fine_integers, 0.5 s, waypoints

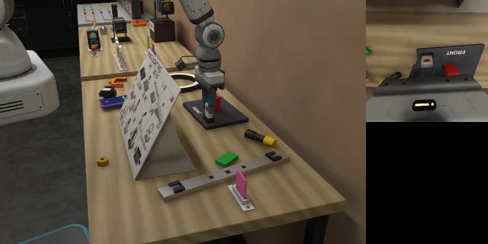R 592 -131 777, 0 -1 -100, 16 99 -1, 29. Base. Camera 31 -961 1220, 44 78 -44, 87 -50 -2
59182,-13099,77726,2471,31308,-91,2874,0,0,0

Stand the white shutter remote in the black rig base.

59198,-13097,76705,2541,31307,-78,2293,0,0,0
